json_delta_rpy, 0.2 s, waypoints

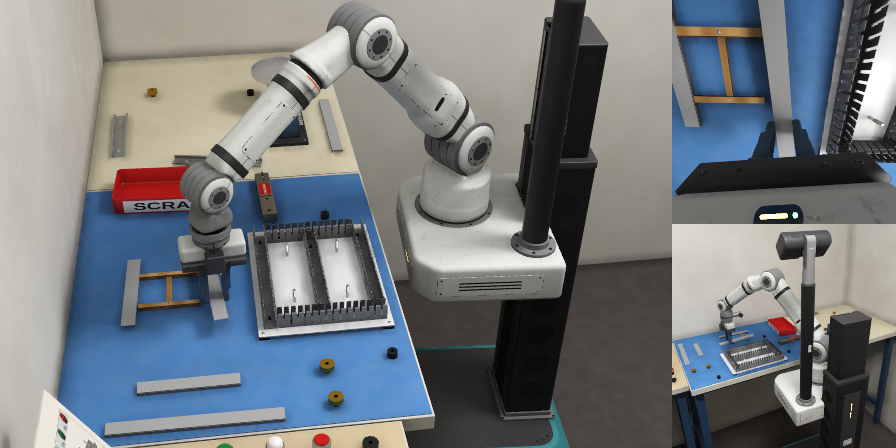R 547 340 897, 0 0 -100, -98 -18 0, 24. Base. Camera 422 1657 1959, -5 -82 -57, -100 6 0

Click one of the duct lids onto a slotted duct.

{"arm": {"position": {"x": -20.6, "y": -8.7, "z": 30.0}, "rotation": {"roll": -0.1, "pitch": 0.1, "yaw": 0.0}, "grip": 0.00}, "base": {"forward": 0.7, "left": 0.0, "turn_left": 0.0}}
